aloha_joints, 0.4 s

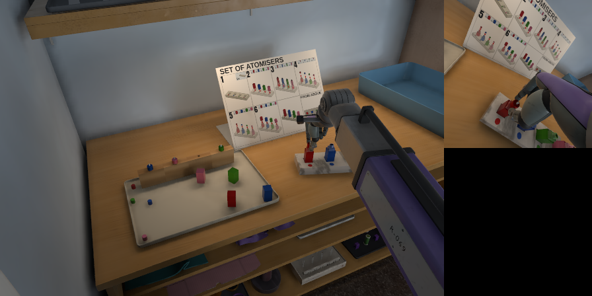R joints 36 97 107 -2 -60 4, 616 -404 894, 0 0 -100, 76 -64 0, 6, tips 16 31 122, 16 66 123, 5 38 89, -9 33 81, -18 34 72. Torso joints 522. Base. Camera 170 331 1466, 63 -52 -57, -66 -75 -5
[0.632, 1.695, 0.107, -0.043, -1.049, 0.078, 0.06, 0.016, 0.031, 0.122, 0.016, 0.066, 0.123, 0.005, 0.038, 0.089, -0.009, 0.033, 0.081, -0.018, 0.034, 0.072, 0.522, 0.000, 0.000, 0.000]

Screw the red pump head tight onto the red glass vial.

[0.632, 1.695, 0.107, -0.043, -1.049, 0.079, 0.00, 0.001, 0.038, 0.122, 0.029, 0.060, 0.122, 0.005, 0.038, 0.089, -0.009, 0.033, 0.081, -0.018, 0.033, 0.071, 0.522, 0.000, 0.000, 0.000]
